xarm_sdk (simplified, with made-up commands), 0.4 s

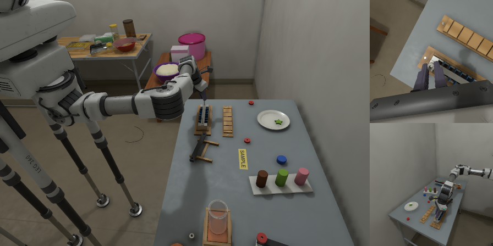R 579 477 94, 21 28 -94, 82 -57 0, 13. Base. Camera 859 -423 736, -31 69 -65, 94 34 -9
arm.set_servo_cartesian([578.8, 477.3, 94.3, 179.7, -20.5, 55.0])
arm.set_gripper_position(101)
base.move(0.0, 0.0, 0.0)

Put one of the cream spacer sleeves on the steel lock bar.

arm.set_servo_cartesian([578.8, 477.2, 73.3, 179.7, -20.5, 55.0])
arm.set_gripper_position(1)
base.move(-0.2, -0.2, 0.0)
